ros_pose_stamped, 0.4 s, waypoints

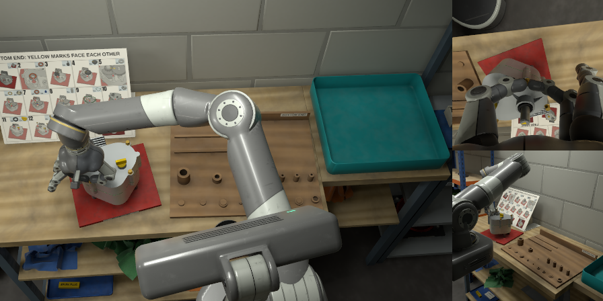R 542 405 162, 0 1 -100, 27 96 1, 1, tips 0 -13 157, 30 100 174, 0 11 158, -30 100 173. Base. Camera -229 240 1441, 52 -15 -84, -21 -98 4
pose: {position: {x: 0.5417, y: 0.4052, z: 0.1618}, orientation: {x: 0.138, y: 0.990, z: 0.003, w: 0.001}}
gripper: {position: 0.0009}
thumb: {thumb_x: 0.0000, thumb_y: -0.0135, thumb_z: 0.1565}
index: {index_x: 0.0303, index_y: 0.1004, index_z: 0.1740}
middle: {middle_x: 0.0000, middle_y: 0.0107, middle_z: 0.1580}
ring: {ring_x: -0.0303, ring_y: 0.1001, ring_z: 0.1733}
base: {forward: 0.0000, left: 0.0000, turn_left: 0.000}

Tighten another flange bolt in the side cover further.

pose: {position: {x: 0.5417, y: 0.4042, z: 0.1587}, orientation: {x: 0.135, y: 0.991, z: 0.003, w: -0.003}}
gripper: {position: 0.0000}
thumb: {thumb_x: 0.0000, thumb_y: -0.0095, thumb_z: 0.1545}
index: {index_x: 0.0303, index_y: 0.0991, index_z: 0.1746}
middle: {middle_x: 0.0000, middle_y: 0.0028, middle_z: 0.1551}
ring: {ring_x: -0.0303, ring_y: 0.0989, ring_z: 0.1738}
